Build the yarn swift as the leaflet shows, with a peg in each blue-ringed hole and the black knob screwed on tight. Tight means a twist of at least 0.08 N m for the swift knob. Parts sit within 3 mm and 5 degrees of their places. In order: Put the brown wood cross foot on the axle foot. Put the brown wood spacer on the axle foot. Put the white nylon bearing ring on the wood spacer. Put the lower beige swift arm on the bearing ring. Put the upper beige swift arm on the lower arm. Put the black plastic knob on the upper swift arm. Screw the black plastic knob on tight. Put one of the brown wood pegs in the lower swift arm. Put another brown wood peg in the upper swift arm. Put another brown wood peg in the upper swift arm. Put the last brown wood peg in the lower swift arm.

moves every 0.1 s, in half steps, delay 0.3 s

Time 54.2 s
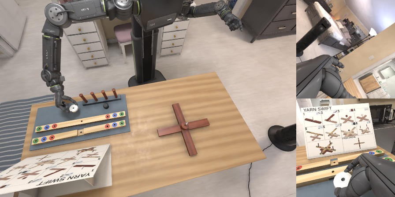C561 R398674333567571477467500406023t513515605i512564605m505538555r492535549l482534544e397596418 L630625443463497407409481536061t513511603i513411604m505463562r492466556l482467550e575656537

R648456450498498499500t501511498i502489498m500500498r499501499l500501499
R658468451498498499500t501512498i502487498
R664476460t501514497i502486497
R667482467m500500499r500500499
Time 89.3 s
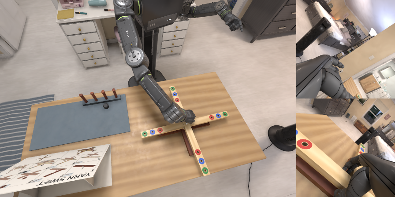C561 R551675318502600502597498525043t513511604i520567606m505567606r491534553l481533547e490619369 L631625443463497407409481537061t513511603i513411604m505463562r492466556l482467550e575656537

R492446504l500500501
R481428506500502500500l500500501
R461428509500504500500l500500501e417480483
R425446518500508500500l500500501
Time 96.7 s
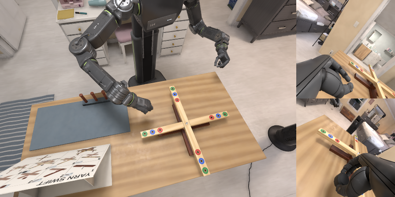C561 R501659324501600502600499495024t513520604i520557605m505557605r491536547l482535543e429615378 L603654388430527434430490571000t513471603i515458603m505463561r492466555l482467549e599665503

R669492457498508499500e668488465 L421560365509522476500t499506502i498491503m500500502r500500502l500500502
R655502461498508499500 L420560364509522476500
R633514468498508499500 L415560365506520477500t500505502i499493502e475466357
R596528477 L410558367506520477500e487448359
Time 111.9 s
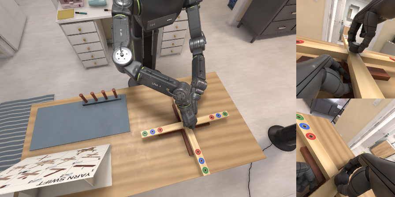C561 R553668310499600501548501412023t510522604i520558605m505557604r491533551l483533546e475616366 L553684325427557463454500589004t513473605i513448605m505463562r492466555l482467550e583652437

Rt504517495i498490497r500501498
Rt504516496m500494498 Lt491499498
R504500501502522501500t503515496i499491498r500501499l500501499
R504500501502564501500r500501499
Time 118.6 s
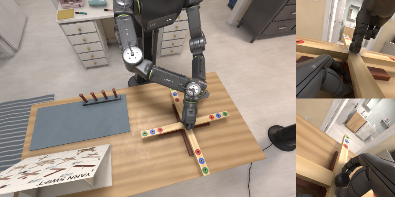C561 R553668310500600500497500400036t512515604i520564605m505564605r491534555l482533549e486616368 L553685325427557462454500589005t513473604i513449605m505463562r492466555l482467550e583652437

R500500500500454500500 Li499499501
R500500500502408501500e440494489
R497500501500372500500
R497498501500356500500 Li499498500
R497496501499352497500
R499494497499356496500
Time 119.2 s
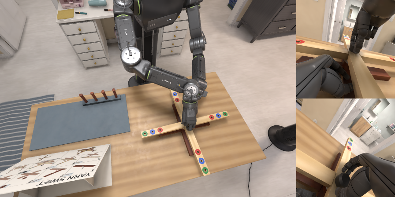C561 R553668310500600500507500400036t512515604i520564605m505564605r491534555l482533549e482616367 L553684325427557462454500589005t513473604i513449606m505463562r492466555l482467550e583652437

R499494496498374493500 Li499498500
R501496496498396493500
R503496499498414493500
R502498501499424496500i500499500
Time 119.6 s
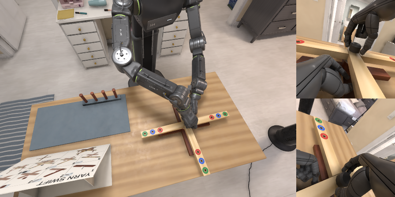C561 R553668310497600502580503440036t512515604i520564605m505564605r491534555l482533549e475616366 L553684325427557462454500589004t513473604i513449605m505463562r492466555l482467550e583652437

R501500504499442497500t501504500i500494500m500495500 Lt494499500
R502500507
R500500506498500499500t500504501i500494500m500495500
R499498504499534502500t500503500i500498499m500495500
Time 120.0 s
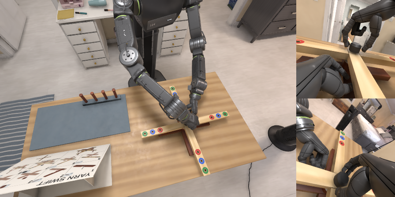C561 R553668309499600500599501489036t512515604i520564605m505564605r491534555l482533549e486616368 L553684325427557462454500589004t513473604i513448605m505463562r492466555l482467550e583652437

R497500503499560502500t500506499i500496499m500497499e408518484
R497500503500574500500t502520494i499489497m500492497r500500498l500500499
R498500506501594498500t504531488i498483495m499487494l500500498
R500500506499614497500t505532486i497482494m499486494r500500497l501500498
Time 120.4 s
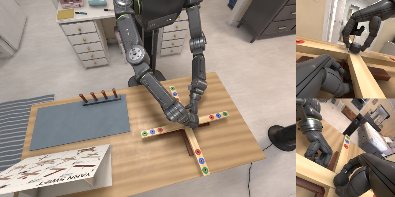C561 R553668309500600500600500496027t512518605i520558606m505558605r491534555l482533549e489615368 L553684325427557462454500589004t513473605i513448605m505463562r492466555l482467550e583652437

R502500507499632496500t506532486i497480493m499485494l501501498 Lt494500499
R504500506499642496500t506530488m500486495r500500498l501501498
R503500503497648497500t506527490i497483495m501488495r500500498
R506498502496650499500t506521493i497486496m501491496l500500499
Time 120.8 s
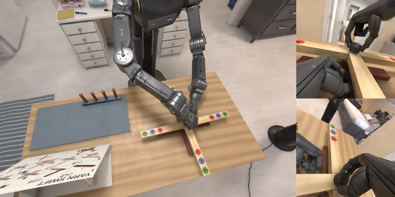C561 R553668309498600500587502451021t511522603i521557605m504555604r491534553l482533548e476616366 L553684325427557463454500589004t513473605i513448605m505463562r492466555l482467550e583652437

R504498501496620499500t503510498i498494499m500496499
R506498502496572499500t501500500i501500500m499500500r500500501l500500501
R504500501498500499500t501500500i501502500m499501500
R501500503499434502500t502500500i501502500m499502500
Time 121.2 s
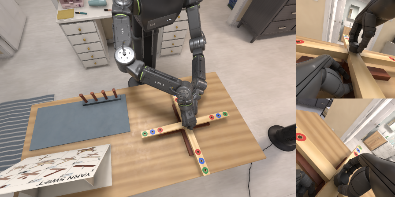C561 R552668310499600502528502404021t510522604i521557605m505555604r491534551l482534546e479615366 L553684325427557462454500589004t513473604i513448605m505463562r492466555l482467550e583652437

R501500503501386503500t502499500i500503500m500502500e433494491
R499500502500362500500t501497500i500504500m500503500
R500498500501356498500t502495500i499505500m501506500r500500502l500500501
R499496497499358497500t502496500i499503500m501507500l500499502 Lt494500500
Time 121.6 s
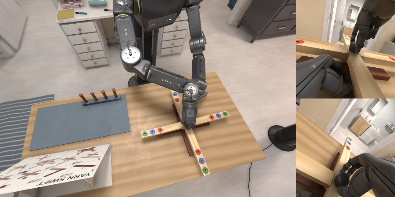C561 R553668310500600500512500401025t509519604i522558605m504557605r492534552l482534547e482616367 L553684325427557462454500589005t513473604i513448605m505463562r492466555l482467550e583652437

R499494497498370495500i499501500m502506500l500499502
R501496498498392493500i499500500m501501500r500500502l501499502
R500498500500410494500l500500501
R502498501499422496500l500500501
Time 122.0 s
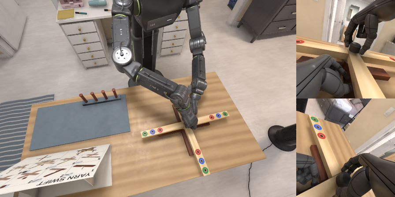C561 R553669310497600501576503435035t511515604i521563605m504563605r492534553l482534548e475615366 L553684325427557462454500589005t513473604i513448605m505463562r492466555l482467550e583652437

R501498503499432497500t501503501i500496500m500498501l500500501
Rt501505501i500495500m500496501 Lt494501500
R502500505500482500500i500495500m500495500
R501500504500518500500t500505500i500495500m500494500
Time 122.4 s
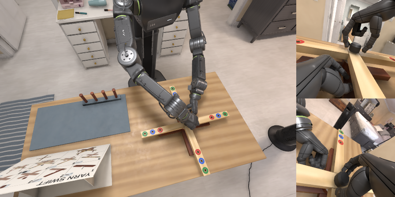C561 R553668309499600500599501484036t512515604i520563605m505564605r492533555l482533550e483617367 L553684325427557462454500589004t513473605i513448605m505463562r492466555l482467550e583652437

R499498504499546502500t500503499i499499499m500499499
R497500503500566500500t501517495i499493498m500494497r500500499l501500499e403514486
R498500506500580500500t503529490i498486496m499489495r500500497l501500498 Li499499501
R500500506501598498500t505535485i498481494m499485494
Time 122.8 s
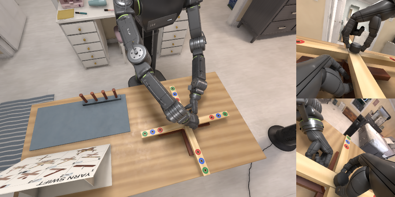C561 R553668309500600500600500500028t513518605i520558606m505559605r492533555l482533550e491615369 L553684325427557462454500589005t513473605i513448605m505463562r492466555l482467550e583652437

R502500507499616497500i497481494l500500498 Li500499500
R502500505499632496500t505534485i497480493m500484494r500500498l500500498
R503498503498642495500t504531487i496482494m500486495r500500498
R504498501497650497500t504528489i497483495m500487495r500500498l501500498
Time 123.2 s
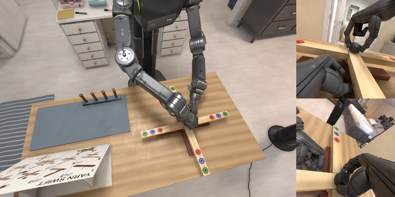C561 R553668309498600500592502460023t512521604i521558605m505557604r492533553l482533548e477616366 L553684325427557462454500589004t513473605i513449606m505463562r492466555l482467550e583652437

R504498501496646499500t504520494i497489497m500491497l500500499e590500511
R502498501496608499500t502507498i500496499m500497499r500500501 Lt494501499
R502498501496552499500t501500500i501501500m501500500l500500501 Li499500500
R502498501498478499500t501500500i501502500m500501500
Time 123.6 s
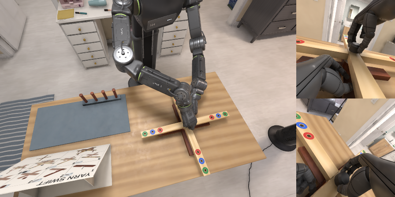C561 R553668310499600502542502409023t511522604i521558605m504557604r492533551l482533546e477614366 L553684325427557462454500589004t513473605i513448605m505463562r492466555l482467550e583652437

R501500503499418502500t502499500i500502500m500502500e448496492
R499500502501378503500t502499500i500503500m500502500
R497498501500366500500t501495500i500505500m500505500l500500501
R498496499499398497500t501495500i499504500m500505500r500500502
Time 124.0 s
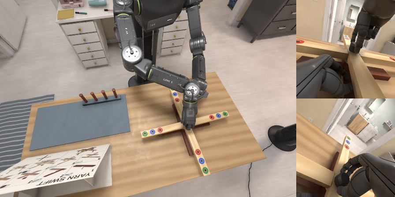C561 R553668310500600500504500400027t510519604i522558605m505558605r492533552l482533547e484614367 L553685325427557462454500589005t513473604i513448605m505463562r492466555l482467550e583652437

R499494497498440495500t501497500l500500501
Rt501500500i498500500m501500500r500500503l500500501 Lt495500500
Ri499500500r500500501l500500501
Rr500501501l500500501
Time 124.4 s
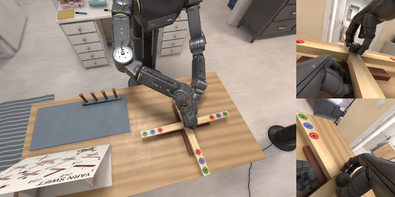C561 R553669310499600501563501422035t512515604i522563605m505563605r492533552l482533547e475614366 L553685325427557462454500589005t513474604i513449605m505463562r492466555l482467550e583652437

Rl500500501
hold
R499500502500492500500m500501501l501500501
R499502502501458503500
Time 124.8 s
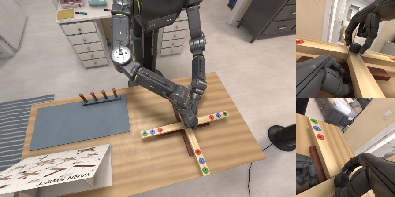C561 R553668310500600500571500430036t512515604i520564605m505563605r492533555l482533549e473614366 L553685325427557462454500589005t513473604i513448605m505463562r492466555l482467550e583652437

R499502502501420503500
R499500502500404500500
R502498501499408497500
R502496501499418497500
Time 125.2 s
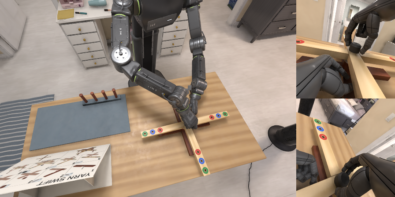C561 R553668310499600500578501438036t512515604i520564605m506564606r492534555l482533550e473614366 L553684325427557462454500589005t513473604i513448605m505463562r492466555l482467550e583652437

R502498501499426497500
R501498504499438497500t500504500i500496500m500495500
Rt500505500i500495500m500494500 Lt494500500
R500498506500490500500i500495500m500494500
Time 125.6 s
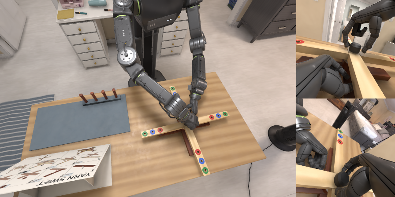C561 R553668309499600500598501482036t512515604i520564605m505564606r492534555l482533550e481616367 L553684325427557462454500589005t513473604i513448605m505463562r492466555l482467550e583652437

R499496504499524502500t500504500i500495500m500495500
R497498501499552502500t501509498i499496499m500495498e416510486
R497498503500568500500t502523493i498490497m499490495r500500498l500500498
R498498506501582498500t504534486i498484495m499485493
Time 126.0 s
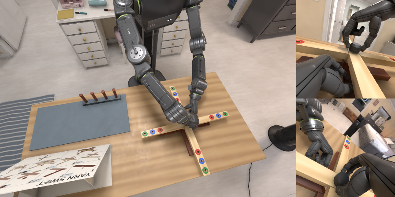C561 R553668309500600500600500501028t512518605i520559605m505558606r492534555l482533550e492614369 L553684325427557462454500589005t513473605i513448605m505463562r492466555l482467550e583652437

R500498506499602497500t504531487i498484495m499487494r500500497
R502498507499620497500t505531487i498482494m500485494l500500498
R504498508499634497500t505529489i497483495m500486495r500500498
R504498506499644496500t505526491i498486496m500488496r500500498l501500498
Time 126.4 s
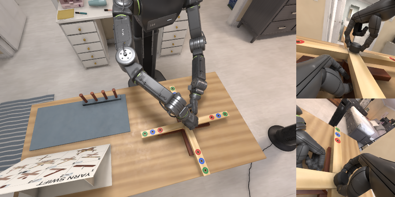C561 R553668309498600500593502464022t511522604i520558605m505555604r492534553l482533548e479615366 L553684325427557462454500589005t513473605i513448605m505463562r492466555l482467550e583652437

R506498502497650497500t506522493i498488497m500490497r500500498l501501498e570494506
R504498501496638499500t504514496i499493498m500494498l500500499
R504498501496598501500t501503499i499498499m500498499r500500501l500500501
R504498501496538501500t501500500i500501500m500501500 Lt495501500
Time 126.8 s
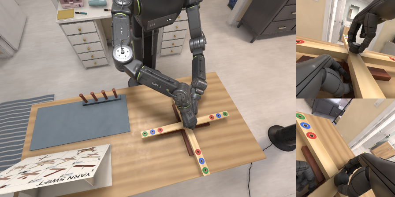C561 R553668310499600502547502412021t509522604i521557605m505556605r492534551l483533546e475612365 L553684325427557462454500589004t513473605i513448605m505463562r492466555l482467550e583652437

R504498501498466499500t501499500i500502500m500501500l500500501e481496495
R501500503500408500500t502499500i500502500m500502500
R499500502502372501500t502499500i500503500m500502500
R499498502500358500500t502494500i500506500m500506500r500500501l500500501
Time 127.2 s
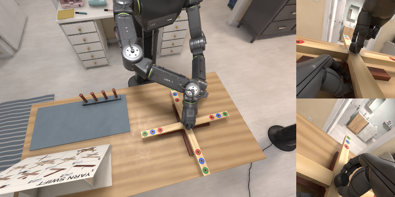C561 R553668309500600500502500400025t508520604i521558605m505557605r492534551l482533546e485612367 L553684325427557462454500589005t513473605i513448605m505463562r492466555l482467550e583652437

R498498499499356497500t502495500i500504500m501507500r500500502
R499496497499362496500t502497500l500500501 Li500501500
R499496497498382495500i499500500m500501500r500500502l500500501
R501496498498402493500l500500501
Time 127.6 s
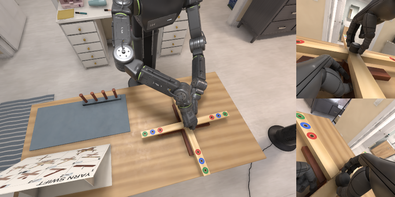C561 R553668310498600502563502422033t510516604i521563605m505562605r492534552l482533547e476612365 L553684325427557462454500589004t513473605i513448605m505463562r492466555l482467550e583652437

R502498501499418496500r500500502l500500501
R502498501499426497500m500499500l500500501
R502498505501442498500t501505500i500496500m500495500l501499502 Li499500500
hold
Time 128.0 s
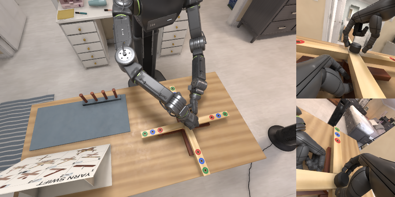C561 R553668309499600500597501474037t512515604i520564605m505564605r492534554l482533548e478615366 L553685325427557462454500589005t513473605i513449606m505463562r492466555l482467550e583652437

R500500506500498500500i500496500m500495500
R498500506499534502500t500499500i500496500m500495500
R496500505499562502500i500496500e395512479 Li500499499
R498500506500578500500t501505500i500498500
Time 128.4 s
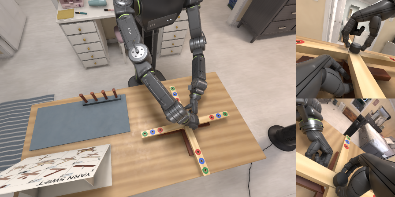C561 R553668309500600500600500502030t512517604i520560605m505560605r492534555l483532550e493613369 L553684325427557462454500589005t513473605i513449606m505463562r492466555l482467550e583652437

R497500508499596497500t502520495i499492498m500493497r500500498l500501499
R499500508499614496500t504532489i498485496m500487494l500500498 Lt494501499
R502500507499630496500t504534486i498483494m499484492r500500497 Li500500501
R504500506499640496500t505533486i497481493m499483492l500500498
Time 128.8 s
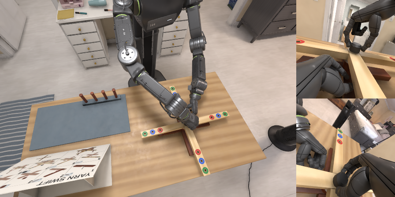C561 R553668309498600500596502471027t512518604i520559605m505557605r492534555l483532550e481615367 L553685325427557462454500589004t514473605i513449605m505463562r492466555l482467550e583652437

R505500504497646497500t506531487i497481494m499483493r500500498l501500498e552484502
R504498501496650499500t507526490i498484495m500486494
R504498501494620500500t504512497i500493499m501494498 Lt494501500
R504498501496572501500t501500500i500501500m501501500r500500501l500500501 Li499499500
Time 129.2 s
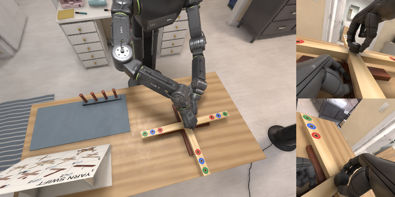C561 R553668310499600502555502417021t509522604i520557605m504555604r492534552l482533548e475611365 L553685325427557462454500589004t513473604i513449605m505463562r492466555l482467550e583652437

R504498501497500501500t501499500m500502500
R501500503500434500500t502499500i500502500m500502500
R499500502500388500500t502499500i500503500m500502500e431498490
R499500502500364500500t501497500i500504500m500504500
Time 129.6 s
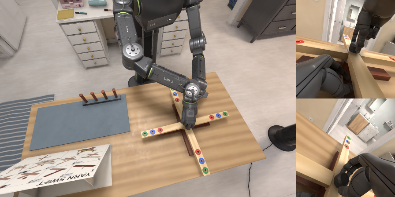C561 R553668310500600500500500400024t507520604i521558605m504556605r492534552l483533547e485610366 L553685325427557462454500589004t513473604i513449605m505463562r492466555l482467550e583652437

R499498502499360497500t502495500i500505500m500505500r500500501l500500501
R498496499499362497500t503496500i500502500m501505500r500500502
R499494497498372495500t503498501m501503500l500500501 Li499498501
R501494496498392495500i499500500l500500501
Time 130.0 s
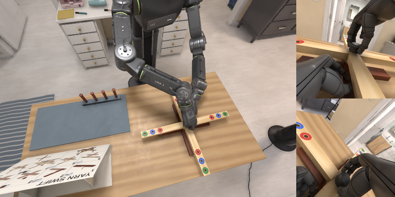C561 R553669310498600502554502416031t509518604i520562605m504560605r492534553l483533548e477610365 L553685325427557462454500589004t513473604i513449605m505463562r492466555l482467550e583651437

R503496499499410496500r499500501l500500501 Lt493501501
R502498501499424496500
R501500503501430498500 Li499497500
R501500504501448498500
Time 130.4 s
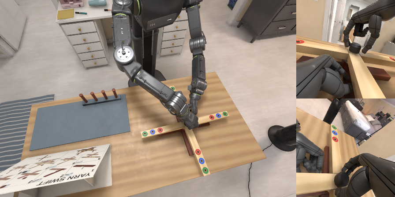C561 R553668309498600500594502467036t512515605i520563605m505564605r492534555l482533549e477613366 L553684325427557462454500589004t513473604i513449606m505463562r492466555l482467550e583651437

R501500509501468498500
hold
Lt493501499
hold
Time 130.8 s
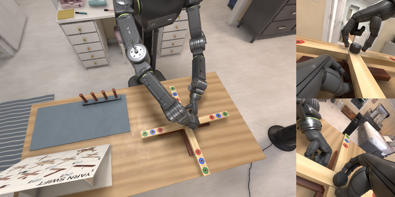C561 R553668309499600500600501499036t512515605i520564605m505564605r491534555l482533550e492613369 L553684325427557462454500589004t513473605i513448606m505463562r492466555l482467550e583651437

hold
Rt501502500i500499500m500499500
R499498502500506500500t501506500i500495500m500496500 Lt494501499
R497498501500526500500
R497500501500548500500t500505500i500495500m500496500
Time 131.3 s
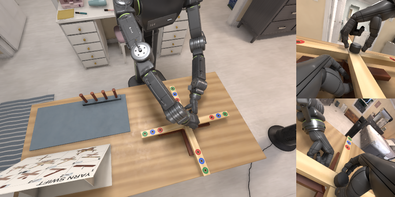C561 R553668309500600500600500505036t512515605i520564605m505564605r491534555l482533550e496612370 L553684325427557462454500589005t513473605i513448605m505463562r492466555l482467550e583651437

R496500505498562499500t500500499i500496500m500496500e392508476 Li500499500
R498500506498572499500t500499500i501500500m500496501
R500500506501588498500t500507499i500497499m500499500
R500500506501606498500t502522494i499490497m500494497r500501498l500500499
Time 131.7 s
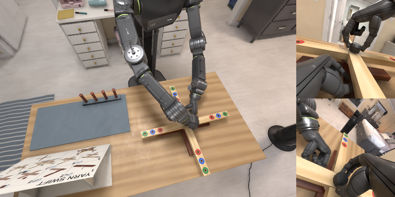C561 R553668309499600500599501490028t513519605i520559605m505560605r491534555l482533550e489614368 L553685325427557462454500589005t513474604i513448605m505463562r492466555l482467550e583652437

R502500507501624496500t504533487i498484495m500488494r500500497l500500498 Li499500500
R502500505499636496500t505535485i497481494m499486494l501500498
R505498504497646497500i497481494m499486494r500500498l501501498 Lt494501500
R506498502496650499500t506530488i497482495m500487495r500500498
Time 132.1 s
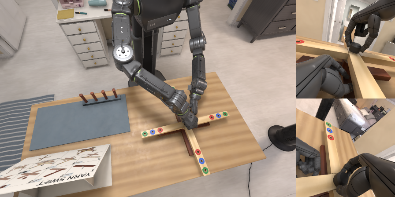C561 R553668309498600500583502444024t511521604i521559605m505557604r491534554l482533549e476612365 L553685325427557462454500589005t513473604i513448605m505463562r492466555l482467550e583652437

R504498499494624498500t503515496i499491498m501494498r500500499l500500499e585498512
Rt501500500i500501500m501500500r500500501l500499501
R504498501497508501500t501499500i500502500m500501500
R502498501499440502500t502500500i500503500m500502500
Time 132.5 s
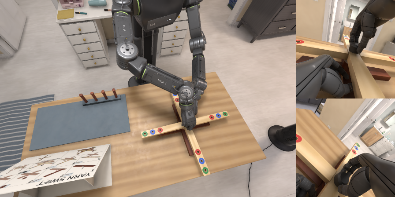C561 R552668310499600502530502405022t509522604i521558605m504556604r492534552l482533547e479609365 L553684325427557462454500589005t513473604i513448605m505463562r492466555l482467550e583652437

R499500502500392500500t502500500i500503500m500502500 Li500501500
R499500502500368500500t502498500i500504500m500503500
R497498501501360498500t501497500i500502500m500503500
R499496497499362497500t501498500m500503500 Lt494501500
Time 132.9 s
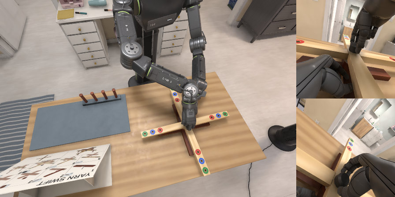C561 R553668310500600501518501402027t509519604i521560605m505558604r492534553l482532548e483608366 L553684325427557462454500589005t513473604i513448605m505463562r492466555l482467550e583652437

R499494496498372495500
R501494496498392495500t501499500r500500501l500500501
R503496499498412493500r500500502
R503498503499426496500t501498500i499501500l500500501
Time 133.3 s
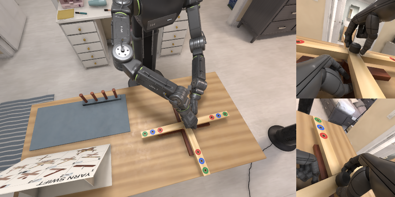C561 R553669310497600502580503440033t511517604i521563605m505562605r492534553l482532548e475610365 L553685325427557462454500589005t513473604i513448605m505463562r492466555l482467550e583652437

R502498501499434497500l500500501
R501500504501444498500t501505500i499495500m500497501r500500501 Li499501500
Rt501505500i500495500m500496501 Lt493500500
R501500509500492500500i500495500m500496500
